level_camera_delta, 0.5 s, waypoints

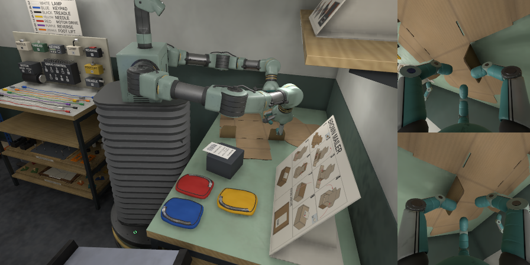R 374 570 1069, 4 86 50, 7 -51 86, 41, tips 0 -23 128, 27 15 132, -27 15 132. L 391 571 1271, -4 86 -51, 7 51 86, 40, tips 0 23 128, 27 -16 133, -27 -15 132. Base. Camera 645, 0 49 87, 100 -1 0

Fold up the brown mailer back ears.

R505526567506501500506t500491506i500501500m500501500 L494522432494500501506t500508507i500500500m500499500 B500500500
